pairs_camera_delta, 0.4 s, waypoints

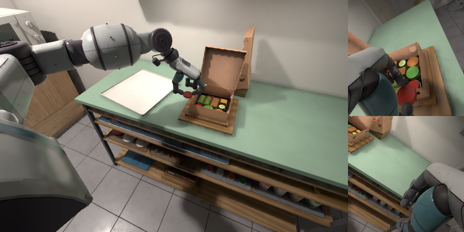R 433 173 177, 0 72 70, 37 -65 66, 22, tips 21 36 153, 30 80 154, 6 79 154. L 63 -99 710, 2 73 68, -100 -4 7, 22, tips 25 -29 133, 25 -86 136, 9 -56 79. Base. Head 44 44. Camera 539, 0 -72 -69

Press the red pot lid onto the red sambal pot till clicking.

R: position x=+0 y=+0 z=-1 rotation rx=+0.1 ry=+0.0 rz=+0.0 thumb thumb_x=+0 thumb_y=+0 thumb_z=+0 middle middle_x=+0 middle_y=+0 middle_z=+0 | L: position x=+89 y=+15 z=-13 rotation rx=+0.0 ry=+0.9 rz=+1.1 grip=-15 thumb thumb_x=+0 thumb_y=-3 thumb_z=-1 index index_x=+1 index_y=+5 index_z=-2 middle middle_x=+0 middle_y=+0 middle_z=+0 | base forward=-1 left=+0 turn_left=+0.0 | head pan=+0.0 tilt=-0.1
